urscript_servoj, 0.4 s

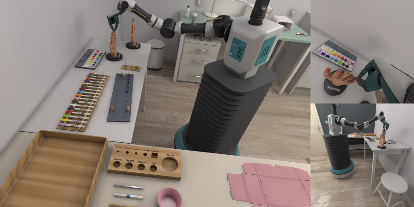R joints 64 53 55 22 -86 11, 496 -718 984, -3 2 -100, 70 -71 -3, 0, tips 15 38 124, 18 54 126, 6 45 63, -10 43 56, -22 41 51. Torso joints 247. Base. Camera 1004 558 1516, -44 -60 -66, -85 53 8
servoj([1.1142, 0.9261, 0.9674, 0.3842, -1.4956, 0.1986])
rq_move(255)
set_thumb([0.015, 0.038, 0.124])
set_index([0.018, 0.054, 0.126])
set_middle([0.006, 0.045, 0.063])
set_ring([-0.010, 0.043, 0.056])
set_little([-0.022, 0.041, 0.051])
set_torso([0.247])
set_base([0.000, 0.000, 0.0000])

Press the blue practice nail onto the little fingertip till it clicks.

servoj([1.1211, 0.9239, 0.9633, 0.3795, -1.4974, 0.1955])
rq_move(239)
set_thumb([0.015, 0.032, 0.124])
set_index([0.015, 0.063, 0.125])
set_middle([0.006, 0.043, 0.070])
set_ring([-0.010, 0.041, 0.063])
set_little([-0.021, 0.040, 0.057])
set_base([0.000, 0.000, -0.0001])
